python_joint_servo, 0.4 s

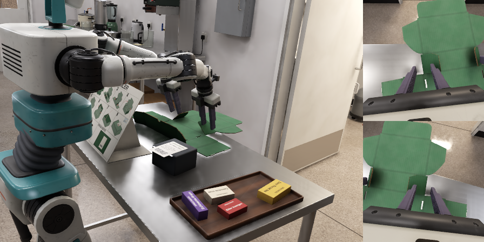R joints 90 9 -111 45 -82 57 -142, 694 -106 49, 32 8 -94, 1 -100 -8, 45. L joints 91 11 -113 46 -80 56 -145, 696 118 49, 32 -8 -94, -2 -100 8, 46. Torso joints 388. Base. Camera -368 -1053 573, 65 68 -34, 74 -67 7
right.servo_j([1.574, 0.161, -1.946, 0.792, -1.438, 0.997, -2.483])
right.gripper.move(0.045)
left.servo_j([1.585, 0.184, -1.973, 0.798, -1.401, 0.983, -2.530])
left.gripper.move(0.046)
torso.move(0.388)
base.move(0.000, 0.000, 0.000)

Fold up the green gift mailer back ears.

right.servo_j([1.489, 0.072, -1.943, 0.657, -1.443, 0.961, -2.515])
right.gripper.move(0.046)
left.servo_j([1.498, 0.097, -1.970, 0.671, -1.408, 0.945, -2.556])
